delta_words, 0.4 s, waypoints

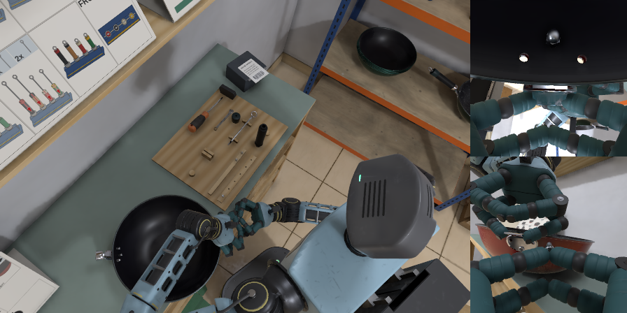R 85 1022 310, -91 -31 -28, -25 -16 96, 0, tips 19 -7 110, 19 8 110, -19 6 110, -19 -7 112. L 95 1002 263, 56 82 13, -22 0 97, 20, tips 19 18 109, 19 -18 108, -19 -5 107, -19 5 107. Base. Camera 1090, 8 88 46, 100 -9 0

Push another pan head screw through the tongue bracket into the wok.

R left 30 down 18 near 29 tipaway 0t500504498i500494496m500498498r500502499 L right 0 close 15t500490494i500516488m500512489r500488490 B500500500
